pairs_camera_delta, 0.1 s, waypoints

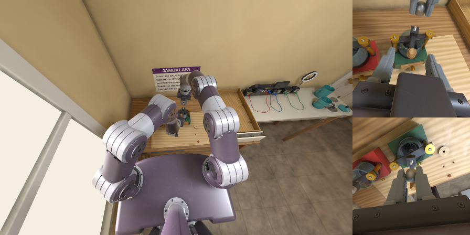R 59 -111 907, 0 53 85, 98 17 -11, 20. L 27 -12 882, 22 -38 90, 96 24 -14, 60. Base. Camera 1844, 0 -52 -85

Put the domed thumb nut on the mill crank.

R: position x=+1 y=+6 z=+13 rotation rx=+0.3 ry=-3.2 rz=-5.1 grip=-13 | L: position x=+10 y=-1 z=+12 rotation rx=-0.1 ry=+0.1 rz=-0.2 | base forward=+0 left=+1 turn_left=+0.0
